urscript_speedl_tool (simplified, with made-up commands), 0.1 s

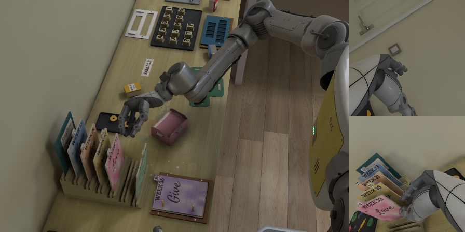R -125 1035 825, -27 38 -88, -88 27 38, 12, tips 16 36 134, 25 65 135, 7 64 135, -11 43 72. L -66 805 351, -67 -12 73, 74 2 68, 104, tips 9 10 133, 25 -112 135, 6 -113 135, -11 -113 131. Base. Camera 1176, 1 76 65, 100 -1 0

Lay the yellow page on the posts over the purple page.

right: speedl(in_tool([0.042, 0.094, 0.012, 0.00, 0.27, -0.56]), a=5)
right: rq_move(224)
right: set_thumb([0.000, 0.000, 0.000])
right: set_index([0.000, 0.000, 0.000])
right: set_middle([0.000, 0.000, 0.000])
right: set_ring([0.000, 0.000, 0.000])
left: speedl(in_tool([0.000, 0.000, 0.000, 0.00, 0.00, 0.00]), a=5)
left: rq_move(0)
left: set_thumb([0.000, 0.000, 0.000])
left: set_index([0.000, 0.000, 0.000])
left: set_middle([0.000, 0.000, 0.000])
left: set_ring([0.000, 0.000, 0.000])
set_base([0.000, 0.000, 0.00])
